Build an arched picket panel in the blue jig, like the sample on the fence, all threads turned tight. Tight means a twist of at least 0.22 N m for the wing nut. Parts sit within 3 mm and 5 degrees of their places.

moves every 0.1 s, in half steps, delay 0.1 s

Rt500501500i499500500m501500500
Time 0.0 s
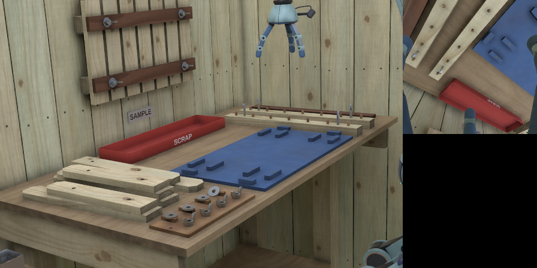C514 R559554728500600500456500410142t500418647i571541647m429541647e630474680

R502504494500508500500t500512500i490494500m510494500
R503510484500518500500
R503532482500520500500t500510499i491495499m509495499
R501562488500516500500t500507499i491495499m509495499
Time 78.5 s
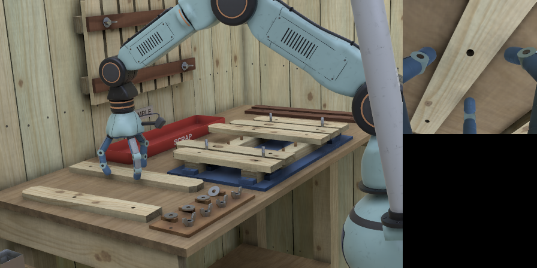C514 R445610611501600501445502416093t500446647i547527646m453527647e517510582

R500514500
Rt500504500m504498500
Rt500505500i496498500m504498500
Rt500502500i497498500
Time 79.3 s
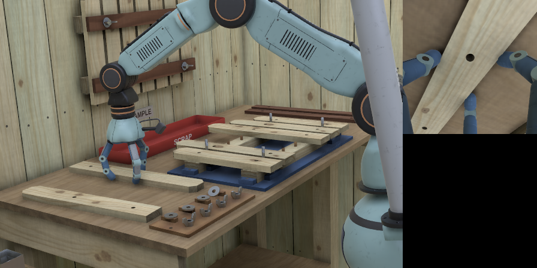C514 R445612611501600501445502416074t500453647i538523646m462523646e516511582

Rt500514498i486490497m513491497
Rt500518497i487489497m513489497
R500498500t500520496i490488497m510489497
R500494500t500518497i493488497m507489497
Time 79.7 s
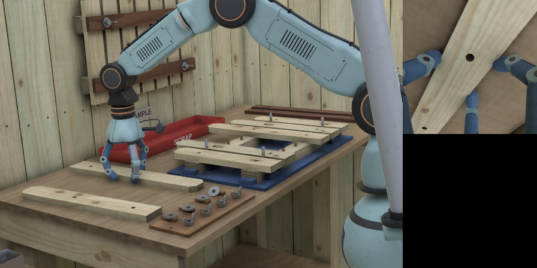C514 R445612611501600501445502416063t500454646i529521645m470521645e516511582

R500478500i495487497m505488497
R500458502
R502436502i495486497m504487498
R511416507
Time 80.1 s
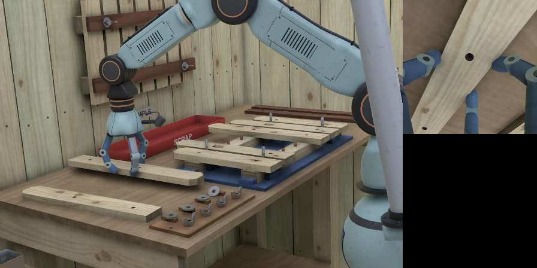C514 R445603611501600501445502416063t500453647i530520645m470521645e519507582

R536412521500504500500i496486498m503487498
R559418536498512500500i490491497m510491497
R563444539498536500500
R559470538500562498500
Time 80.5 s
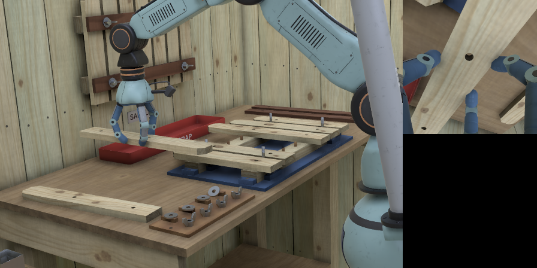C514 R456587618500600501435501424061t500453647i527520645m472521645e529497582

R553488534502572498500
R553494532500574498500
R555498534500574498500i494489497m506489497
R553500534500574500500
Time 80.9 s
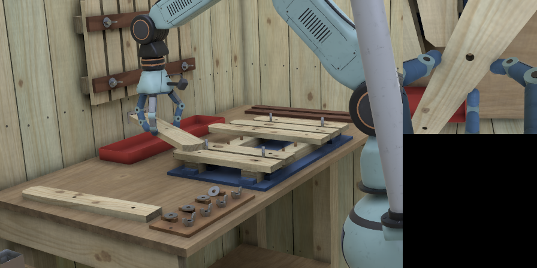C514 R468586625501600500404501471060t500454647i526521645m473521645e535492583

R553498534502574500500
R555498532500574498500i495488497m505488497
R555498532500574498500
R553498534500572498500
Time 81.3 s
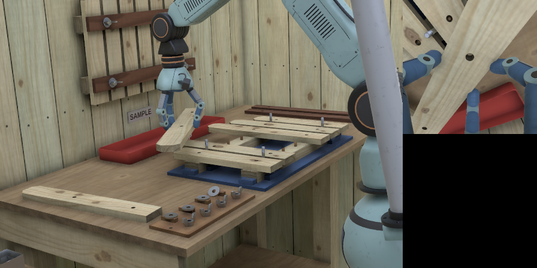C514 R479586633501600499404501528060t500453647i526521645m473521645e541489585

R555498534500574498500
R553498532502574500500
R555500532502574500500
R553498532500572498500i496487497m504487497
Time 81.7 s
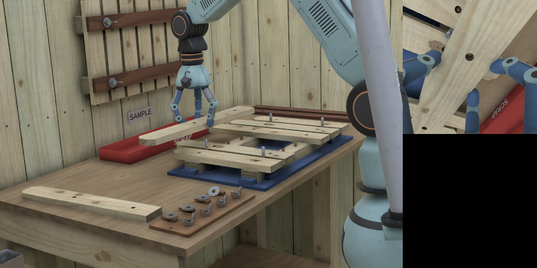C514 R491586640500600499434501575060t500453647i526521645m473521645e546487586

R555498534500574498500
R555500534500574498500
R555498534500574500500
R555498534502574500500
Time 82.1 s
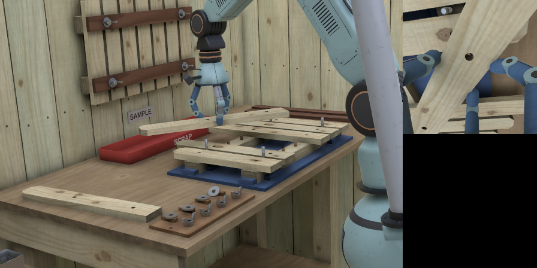C514 R503586648500600498485502599060t500453647i526520645m473520645e551485588

R555498532502574498500
R553498532500574498500
R555500534500574500500i497487497m503488497
R555508534500568500500
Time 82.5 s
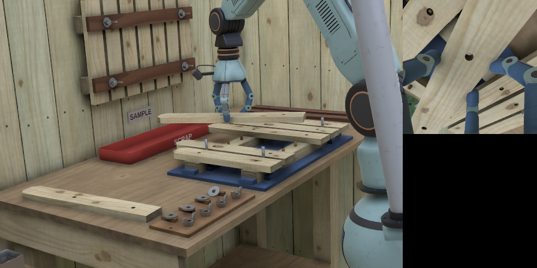C514 R515586655499600499540501591060t500453647i526520645m473520645e554484590

R555528532500544500500
R552548530
R534552522i493491497m507491497
R513542507
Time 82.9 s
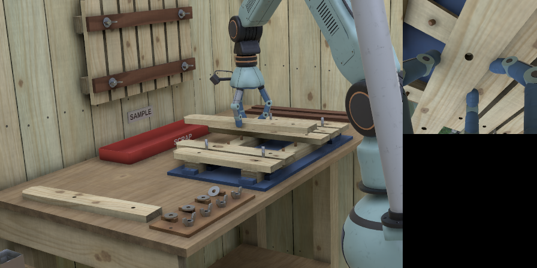C514 R525595662499600498557502582060t500453647i526520645m473520645e556487595

R502524500502500498500
hold
R500500500500500500500
R500498500
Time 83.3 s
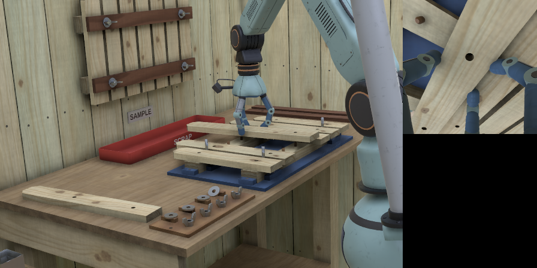C514 R525598662500600499558501582060t500453647i526521645m474521645e555488597

hold
R498502498500500502500
R500506498500500504500
R500506498500500504500
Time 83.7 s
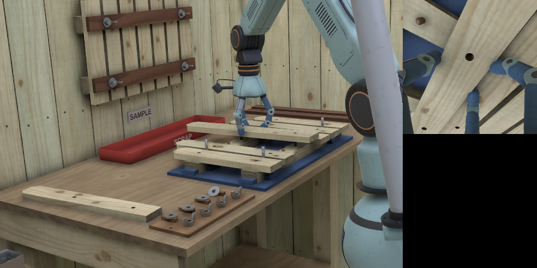C514 R525599662498600499558502582060t500453647i526521645m474521645e555488597

R500506498
R500506500
R500504500
R500504500
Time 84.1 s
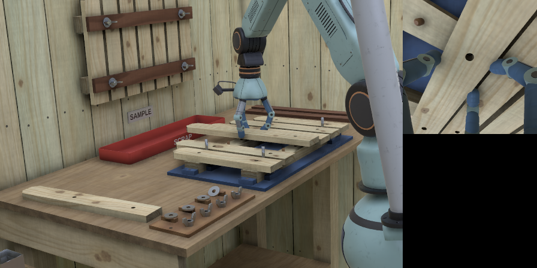C514 R525600662497600499557502582060t500453647i526521645m474521645e555488597

R500506500i494489497m505489498
Ri493490497m506491498
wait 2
R500502500t500509499i497495499m503495499
Rt500499500i501500500m500499500
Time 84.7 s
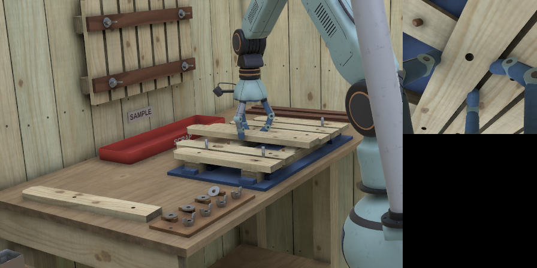C514 R525601661498600499558502582059t500453647i525521645m474521645e555488597

Rt500498500i502501500m498501500
Rt500498500i503502500m497502500
Rt500499500
hold
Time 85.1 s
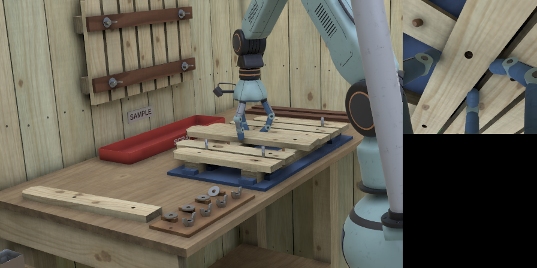C514 R525601661497600499557502582062t500450647i526521644m473521644e555488597

R500492500t500501500i503502501
R500476500t500505500m497502501
R494462494t500496499i517507501m483508501
R481450481t500494500i517505501m483506502
R457456461500498500500t500494500m486504501
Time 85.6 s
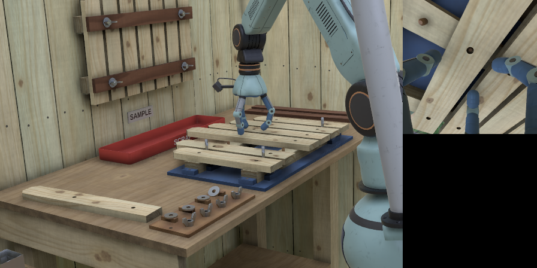C514 R524595660497600499558502582076t500450647i536525646m464526646e556486593

R431476439i507501500
R416494426m497500500
R410500420498498500500
R408500417
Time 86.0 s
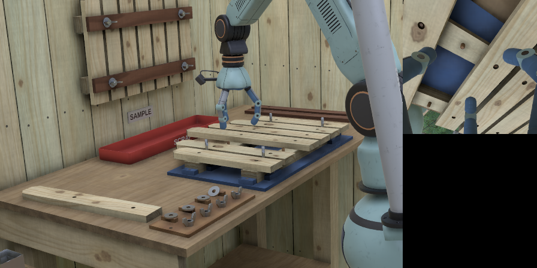C514 R509590647497600500557502582091t500446647i546527646m454528646e552483586

R407500415500498500500
R410500418500498500500
R410500418498498500500
R408500417498498500500
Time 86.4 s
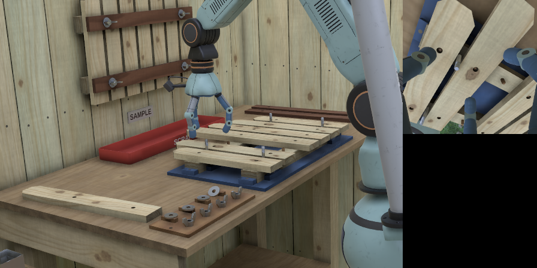C514 R489590628498600500555501583091t500446647i546527646m454528646e546484580

R410502416
R412502418500498500500
R410500418
R408500419498498502500
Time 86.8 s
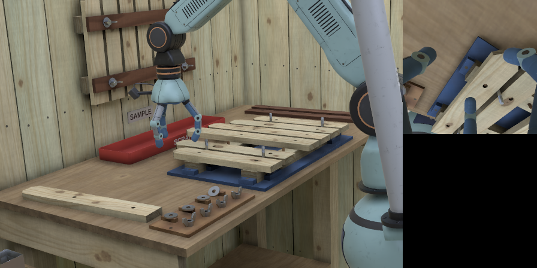C514 R469590609499600500554501584091t500446647i546527646m454528646e537488576

R408502417498496502500
R410502416
R410500416500498500500
R410508416
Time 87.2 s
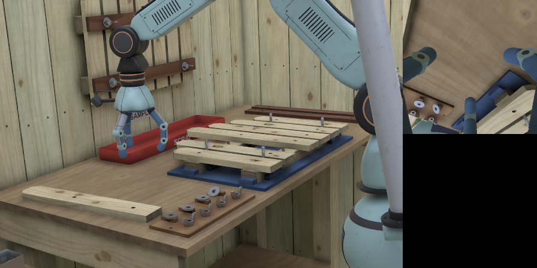C514 R449590591499600499553501585091t500446647i546527646m454528646e525497571

R414522422498498500500
R423538432
R444554450
R466558468
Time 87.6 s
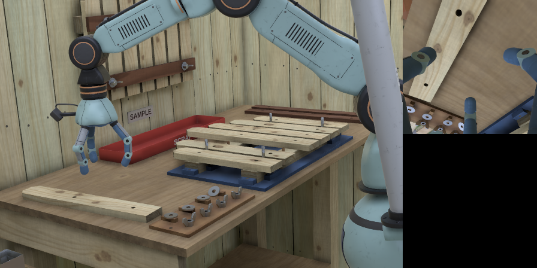C514 R431596574500600499552501586091t500446647i546527646m454528646e512510566

R485550487
R496534496
R500516500
hold
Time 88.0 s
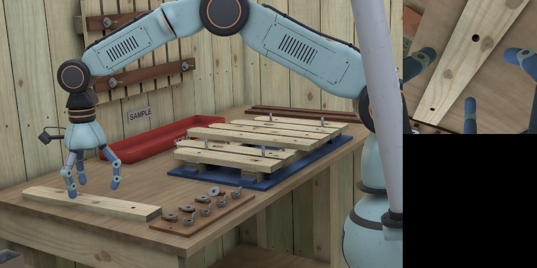C514 R428605571500600499552501586091t500446647i546527646m454528646e509514565

hold
hold
R500512500
R500526500
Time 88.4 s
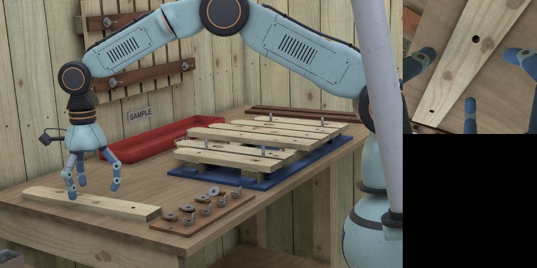C514 R428606571499600499552502586091t500446647i546527646m454528646e509514565

R500530500500498500500
R500526500t500505500i495497500m504497500
R498514500
Ri495497500m504497500
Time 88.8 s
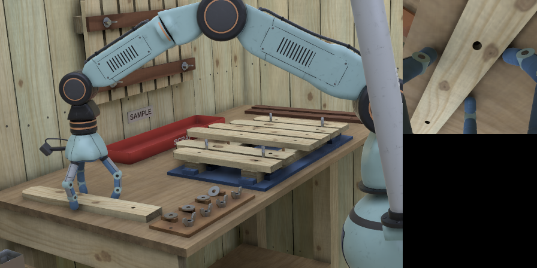C514 R427612571499600499551502586085t500450647i543526646m456526646e508516565

R500500500t500501499i499499500m501499500
Rt500505500i494496500m506496500
Rt500503500i499499500m502498500
Rt500505500i494496500m506496500
Rt500508499i490494499m510494499
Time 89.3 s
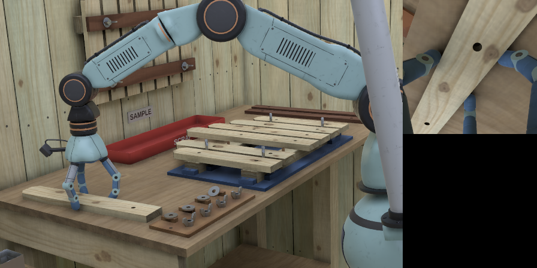C514 R427612571499600499551502586077t500452647i539523646m460523647e508516565

Rt500510498i489492498m511493498
Rt500513498i487491497m512492497
Rt500514497i491491497m509492497
R500498500t500520497i489488497m510489497
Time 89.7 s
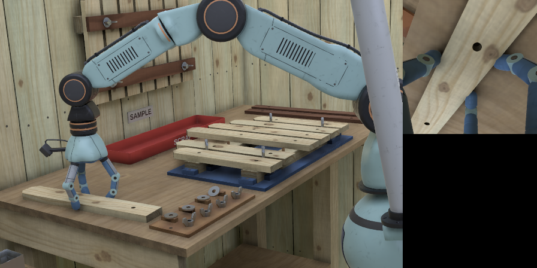C514 R427612571499600499551502586066t500453646i531522645m468522646e508516565

R500494500t500520496i492488497m508488497
R500478500t500518497i493487497m507488498
R500462502i494486497m506487498
R509442507
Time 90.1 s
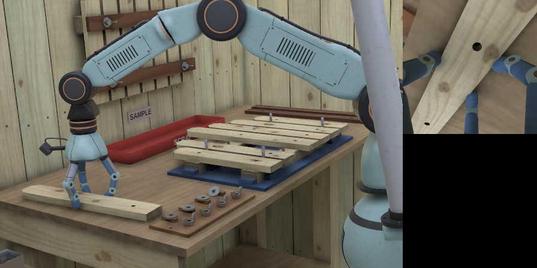C514 R427609571499600499551502586064t500454647i530521645m470521645e509515565

R519428517i489490497m511490497
R543422535500502500500
R566430553
R583450566500502500500i493490497m507489497
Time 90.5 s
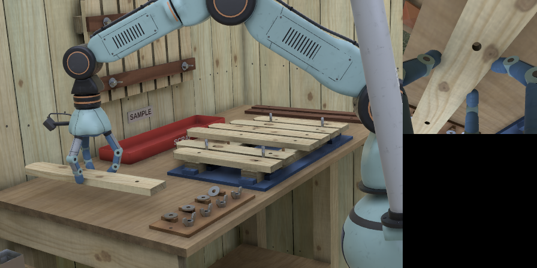C514 R434594577499600499552502586060t500453647i526521645m473521646e519502568

R592474573
R594490577500502498500i495489497m505489497
R594496577500504498500i493490497m507490497
R596498577
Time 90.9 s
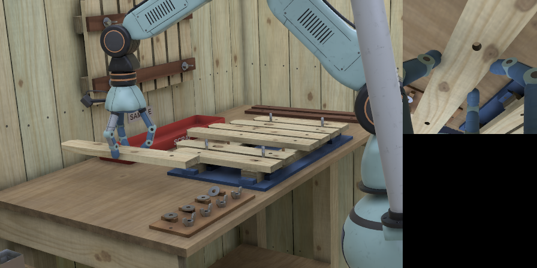C514 R455589594499600498553502585059t500453647i525521645m474521645e533491573

R596498577
R596498577500502500500
R596500577500504500500
R596498577
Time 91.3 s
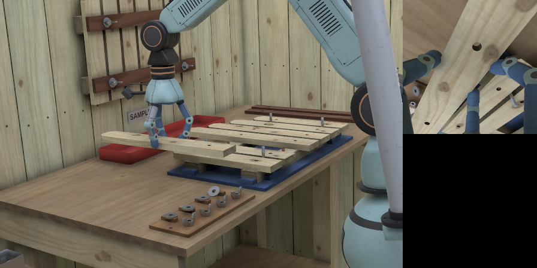C514 R476589611498600498554502584059t500454647i525521645m474521645e545484576

R596498577502502498500
R594498575502502498500
R596498577
R594500577500502498500
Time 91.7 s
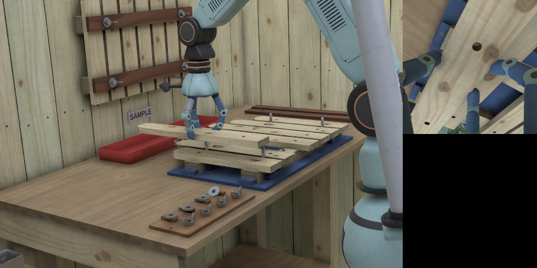C514 R497589628498600499556502583059t500454647i525521645m474521645e553481579

R592502575500504498500
R579516564
R562530550
R536538529
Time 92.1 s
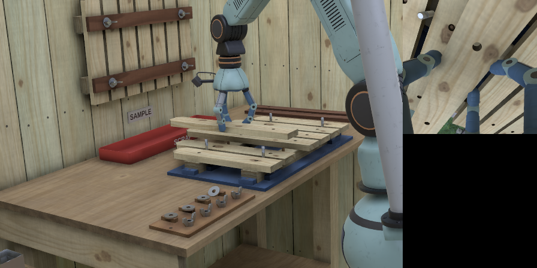C514 R515591643499600498557502582059t500454647i525521645m474521645e556482585

R515538513i494489497m506490497
R502524502
hold
hold
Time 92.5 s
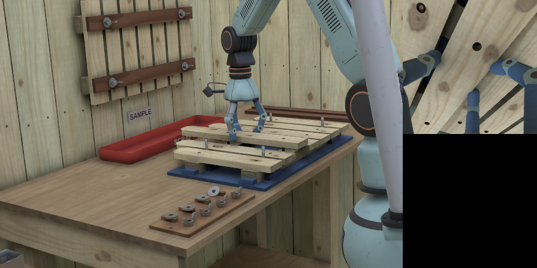C514 R519598646499600498557502582059t500454647i525521645m474521645e554484588

hold
R500500498
R500504498502500500500
R498506498
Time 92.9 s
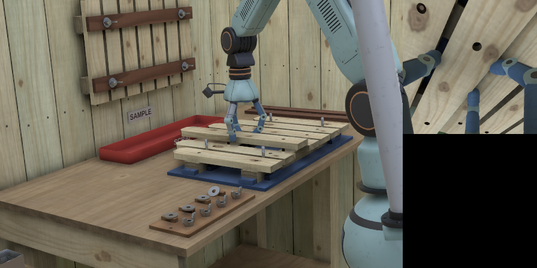C514 R519598646499600499557501582059t500454647i525521645m474521645e554483587

R498506498
R500506498
R502506500
R502504500
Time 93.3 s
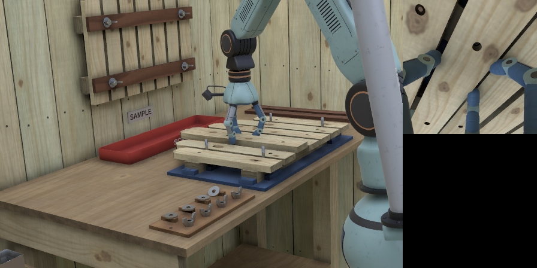C514 R518600645500600500557501582059t500454647i525521645m474521645e554484588

R500504500
hold
R500502500
hold
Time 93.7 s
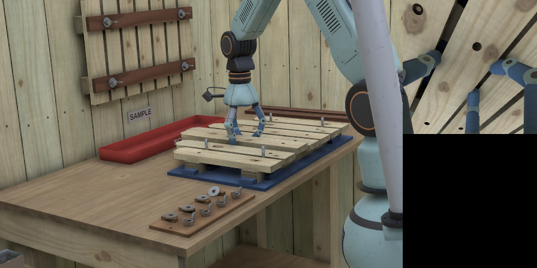C514 R518601645499600500557501582059t500454647i525521645m474521645e554484588

Ri495488497
hold
Rt500509499i497494499m503495499
Rt500501500i499500500m500500501
Rt500498500i502501500m498501500
Rt500497500i503502500m497502500
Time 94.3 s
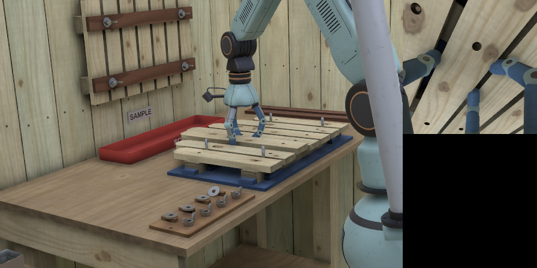C514 R518601645500600500557501582060t500453647i525522645m474521646e554484588

hold
hold
hold
Rt500497500m497501501
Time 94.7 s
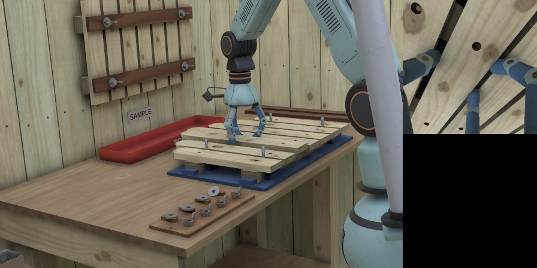C514 R519601645499600500557501582062t500452647i526522645m473522645e554484588

R500494500i503502501m497502501
R500478500t500496500m496502501
R500458500i502501500
R500442500t500503500i507501500m493501500
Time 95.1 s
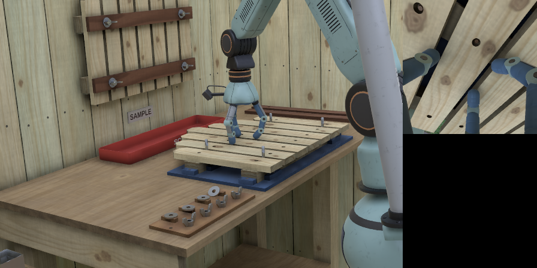C514 R519597645499600500557501582068t500449647i528524646m471523646e555482586

R498450500t500507500i508500501m493500501
R500476500i507499501m494499501
Ri505499501m496499501
Rm498499500
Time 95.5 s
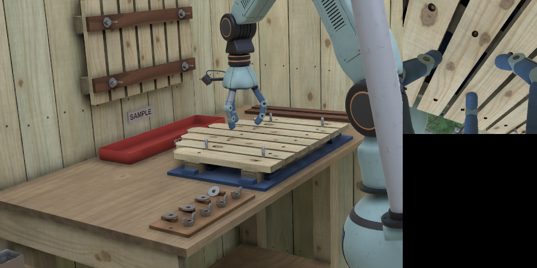C514 R519589645499600500557501582071t500455647i536523646m464523647e557481583

Ri502499500
B500499500
B499497500
B499493500
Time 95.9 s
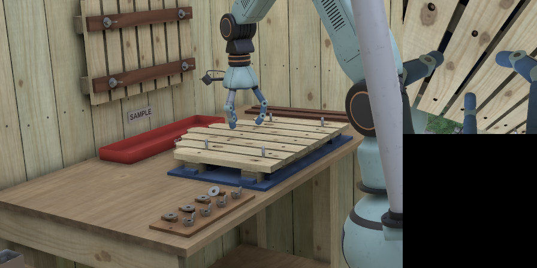C514 R519589646500600500557501582072t500455647i538522647m462522647e557481584

B498489500
R500500502 B497486500
B496483500
B496480499
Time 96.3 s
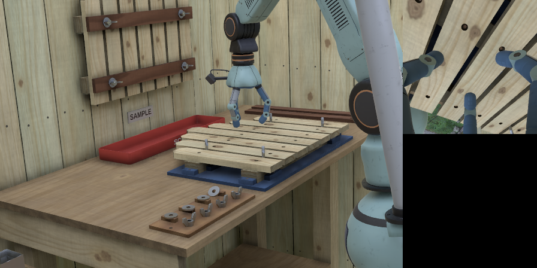C514 R523589650500600500557501582072t500455647i538522646m462522647e561481588

B496477499
B495474499
B494472500
B494469500
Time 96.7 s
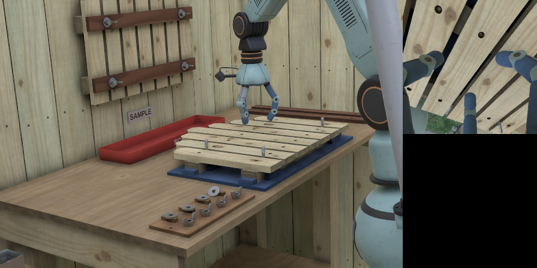C514 R530589660500600500557501582072t500455647i538522646m462522647e568481598

B494467499
B493466499
B493464499
B492463500
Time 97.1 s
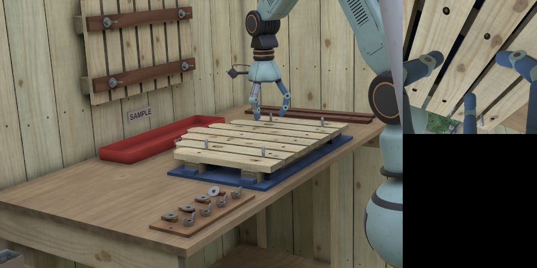C514 R540589672500600500558501582072t500455647i538522646m462522647e578481610

B492462500
B492462499
B493462499
B493462499
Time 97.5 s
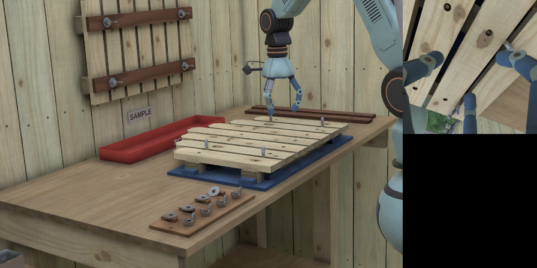C514 R551589685499600500558501582072t500455647i538522646m462522647e589481623

B493463499
B492463499
B492464500
B493466500
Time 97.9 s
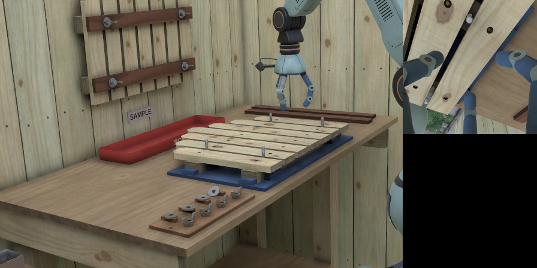C514 R562589699499600499558501582072t500455647i538522646m462522647e599481636

B494468499
B494470499
B495472500
B495475500
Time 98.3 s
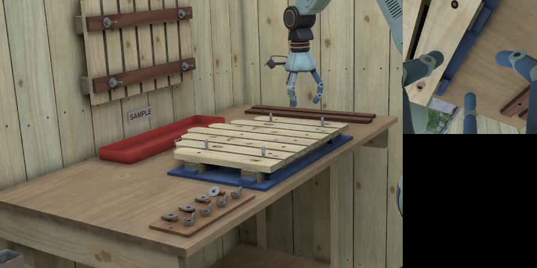C514 R570589709499600499558501581072t500455647i538522646m462522647e608481647

B496478499
B496481499
B497484500
B497487500
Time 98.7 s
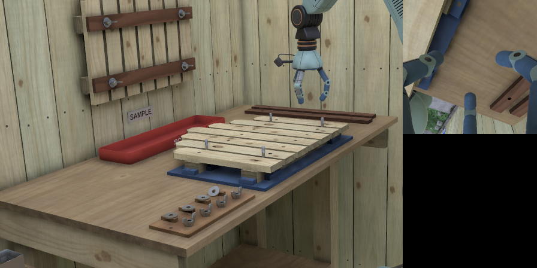C514 R576589716499600499558501581072t500455647i538522646m462522647e614481654

B498491500
B499494500
hold
hold
